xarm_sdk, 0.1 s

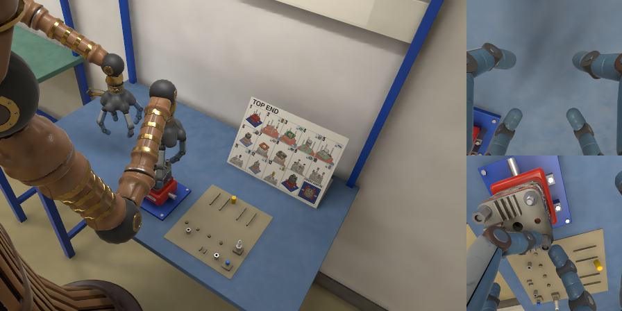R 516 64 186, 0 0 -100, 74 -67 0, 13, tips 0 -16 178, 116 0 177, 5 17 179, -115 0 177. L 499 396 115, 0 0 -100, -1 100 0, 101, tips 0 60 179, 61 0 179, 0 -60 179, -60 0 179. Base. Camera 72 -745 1108, 49 52 -69, 78 -62 9
right.set_servo_cartesian([516.4, 64.2, 186.4, 179.9, -0.2, 47.7])
right.set_gripper_position(56)
right.move_thumb(0.0, -15.7, 178.0)
right.move_index(115.7, 0.0, 177.4)
right.move_middle(4.7, 16.7, 179.0)
right.move_ring(-115.2, -0.2, 176.7)
left.set_servo_cartesian([499.4, 396.3, 114.7, -179.9, -0.2, -179.4])
left.set_gripper_position(439)
left.move_thumb(0.0, 60.3, 178.6)
left.move_index(60.6, 0.5, 179.0)
left.move_middle(-0.2, -60.3, 178.6)
left.move_ring(-60.4, 0.4, 178.8)
base.move(0.0, 0.0, 0.0)

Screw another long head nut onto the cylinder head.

right.set_servo_cartesian([516.5, 64.5, 186.5, 179.9, -0.2, 47.9])
right.set_gripper_position(86)
right.move_thumb(0.0, -19.3, 177.3)
right.move_index(117.7, 0.0, 176.3)
right.move_middle(3.7, 20.7, 178.5)
right.move_ring(-117.2, -0.2, 175.7)
left.set_servo_cartesian([499.3, 396.2, 115.0, -180.0, -0.2, -179.4])
left.move_thumb(0.0, 60.4, 178.6)
left.move_index(61.5, 0.5, 179.0)
left.move_middle(-0.2, -60.0, 178.6)
left.move_ring(-60.5, 0.4, 178.7)
